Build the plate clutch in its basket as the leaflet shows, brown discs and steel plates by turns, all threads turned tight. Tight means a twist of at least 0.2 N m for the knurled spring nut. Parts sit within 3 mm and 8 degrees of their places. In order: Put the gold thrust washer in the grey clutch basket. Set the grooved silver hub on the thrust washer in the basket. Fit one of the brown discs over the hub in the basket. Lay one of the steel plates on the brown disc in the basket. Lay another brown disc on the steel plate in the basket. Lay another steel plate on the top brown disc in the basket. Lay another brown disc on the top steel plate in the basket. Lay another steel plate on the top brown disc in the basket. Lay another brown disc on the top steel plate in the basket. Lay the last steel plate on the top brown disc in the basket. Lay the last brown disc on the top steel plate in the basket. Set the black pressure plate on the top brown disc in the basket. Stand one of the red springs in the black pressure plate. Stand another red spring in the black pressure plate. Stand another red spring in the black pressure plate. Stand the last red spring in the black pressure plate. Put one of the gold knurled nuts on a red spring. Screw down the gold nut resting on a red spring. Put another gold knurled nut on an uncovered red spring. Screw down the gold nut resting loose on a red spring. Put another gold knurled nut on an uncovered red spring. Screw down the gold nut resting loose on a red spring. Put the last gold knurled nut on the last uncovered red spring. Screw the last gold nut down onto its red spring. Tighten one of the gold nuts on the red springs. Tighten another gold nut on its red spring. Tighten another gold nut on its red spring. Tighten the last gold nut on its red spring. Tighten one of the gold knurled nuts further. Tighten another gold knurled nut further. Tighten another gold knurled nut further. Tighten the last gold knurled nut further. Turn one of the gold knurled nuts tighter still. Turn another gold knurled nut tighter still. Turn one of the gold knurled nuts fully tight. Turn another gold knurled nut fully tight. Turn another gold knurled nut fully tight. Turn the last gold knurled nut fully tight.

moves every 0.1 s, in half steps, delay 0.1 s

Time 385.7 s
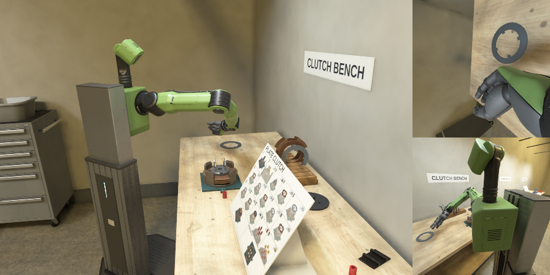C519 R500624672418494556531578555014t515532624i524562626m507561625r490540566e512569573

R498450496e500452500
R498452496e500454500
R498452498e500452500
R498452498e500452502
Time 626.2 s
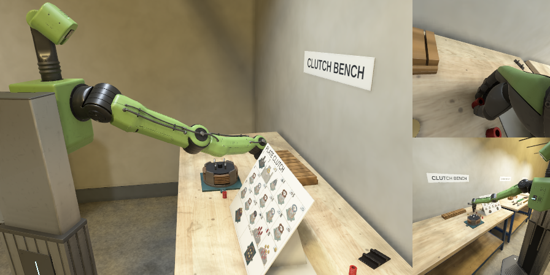C519 R570658525500600500578500438011t515533625i524561626m506559625r490540566e486590507

Rt501510497i499494498m500496498r500500497
Rr500500497
Rr500500497
Ri498494498r500500497
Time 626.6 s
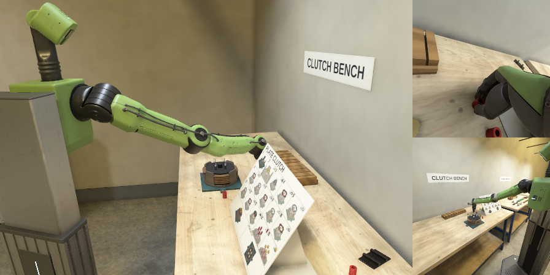C519 R570658525500600500578500438010t515534624i524560626m506559625r490540562e486590507

R500496500500502500500t501510497r500501497
R500480500500508500500
R497464503500512500500t501511497i499493498r500501498
R485456519496506501500r500501498
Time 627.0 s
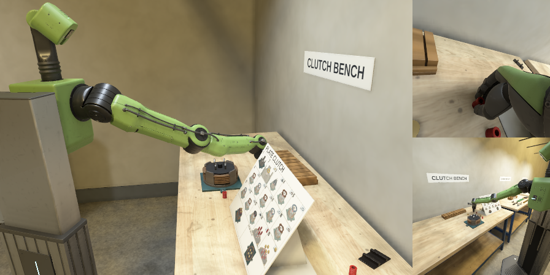C519 R570657525500600500577500436010t515534624i524560625m506558625r490541558e486589507

R468458540493496503500m500496498
R450460558491484504500t502512497m500495498r500501499
R435460569489476504500t502512496i498492498
R428460572491470502500r500501500
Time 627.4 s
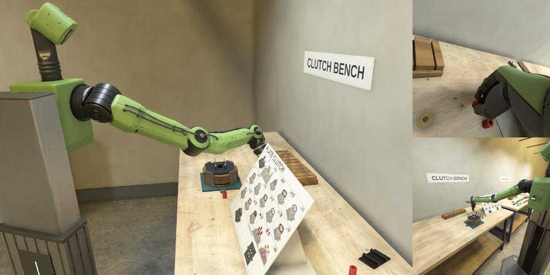C519 R564648532499600496578498438010t515535625i524560626m506559625r490542556e485592505

R424462571495468503500
R424462571498466501500
R425462569500466500500
R423462568502466500500
